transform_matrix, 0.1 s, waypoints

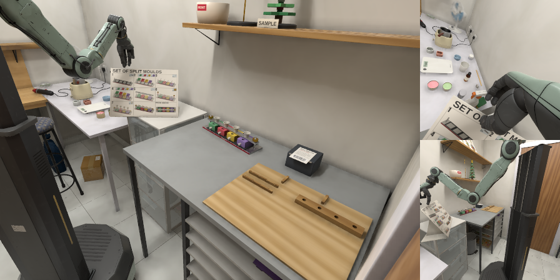R 700 -164 313, -2 1 -100, 100 3 -2, 37, tips 20 28 148, 31 84 150, 8 84 150, -13 48 80. Base. Camera -761 -718 594, 88 1 -48, 2 -100 3
matrix: -0.026 0.999 -0.024 0.700 1.000 0.027 0.009 -0.164 0.009 -0.024 -1.000 0.313; gripper: 0.037; thumb: 0.020 0.028 0.148; index: 0.031 0.084 0.150; middle: 0.008 0.084 0.150; ring: -0.013 0.048 0.080
base: 0.000 0.000 0.000

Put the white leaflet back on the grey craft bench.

matrix: -0.034 0.969 -0.246 0.712 0.999 0.033 -0.007 -0.253 0.002 -0.246 -0.969 0.314; index: 0.030 0.084 0.150
base: 0.000 0.000 -0.001
